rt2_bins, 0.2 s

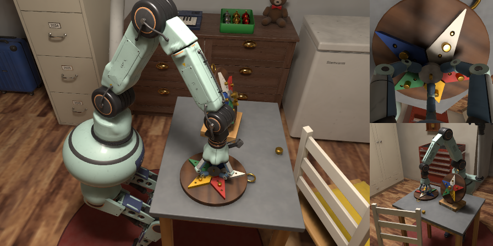R 342 -172 32, -1 0 -100, -7 -100 0, 41, tips 0 -29 132, 25 13 132, -25 13 132. Base. Camera 289 -855 828, -6 77 -64, 100 7 0

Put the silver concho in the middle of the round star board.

0 128 128 128 128 128 128 208 128 128 128 129 128 129 127 128 129 128 128 128
